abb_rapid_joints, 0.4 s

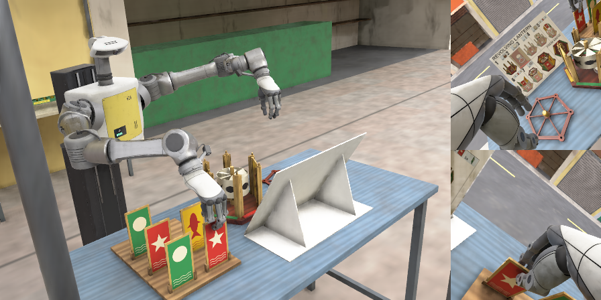R joints 73 59 -61 63 61 -66 45, 837 -492 151, 0 0 -100, 92 -39 0, 4, tips 17 39 134, 26 59 136, 7 58 136, -11 43 71. L joints 87 62 -65 99 87 -64 24, 725 178 252, 0 0 -100, -82 57 0, 40, tips 14 -23 134, 26 -78 135, 7 -79 135, -11 -43 71. Torso joints 589. Base. Camera 1340 -1319 728, -45 82 -36, 89 46 -7
T_ROB_R: MoveAbsJ [72.7,58.9,-60.7,62.7,61.3,-66.3,45.5], vmax, fine, tool0;
T_ROB_R: g_MoveTo 3.6;
T_ROB_R: Set_thumb [16.6,38.5,134.1];
T_ROB_R: Set_index [26.1,59.0,135.5];
T_ROB_R: Set_middle [6.9,57.7,135.8];
T_ROB_R: Set_ring [-11.1,43.3,71.3];
T_ROB_L: MoveAbsJ [86.6,62.1,-64.8,99.2,86.6,-64.2,24.5], vmax, fine, tool0;
T_ROB_L: g_MoveTo 39.6;
T_ROB_L: Set_thumb [14.0,-23.0,134.4];
T_ROB_L: Set_index [26.0,-78.5,135.4];
T_ROB_L: Set_middle [7.1,-79.1,135.4];
T_ROB_L: Set_ring [-10.6,-43.3,71.1];
Set_torso [588.9];
Set_base [0.0,0.0,0.0];

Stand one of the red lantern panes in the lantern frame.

T_ROB_R: MoveAbsJ [73.0,58.8,-60.7,62.6,61.4,-66.6,45.3], vmax, fine, tool0;
T_ROB_R: g_MoveTo 0.0;
T_ROB_R: Set_thumb [17.5,48.6,131.1];
T_ROB_R: Set_index [24.8,53.8,134.2];
T_ROB_R: Set_middle [6.5,51.9,133.7];
T_ROB_R: Set_ring [-11.1,43.3,68.8];
T_ROB_L: g_MoveTo 39.8;
T_ROB_L: Set_thumb [14.2,-22.3,134.3];
T_ROB_L: Set_ring [-10.8,-43.1,71.4];
